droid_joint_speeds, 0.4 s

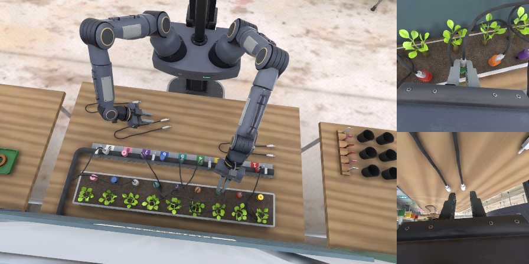R joints 16 49 -7 91 24 64 37, 437 -197 860, -23 67 -71, -94 -33 0, 27. L joints 1 55 3 66 -18 19 -11, 753 165 964, 65 -20 -73, -30 -95 -1, 10. Torso joints 541. Base. Camera 891 38 1957, -35 1 -94, -10 99 5

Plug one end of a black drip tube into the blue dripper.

[0.00, 0.00, 0.00, 0.00, 0.00, 0.00, 0.00, 0.76, 0.01, 0.00, 0.00, 0.01, 0.00, -0.01, 0.00, 1.00, 0.000, 0.000, 0.000, 0.000]
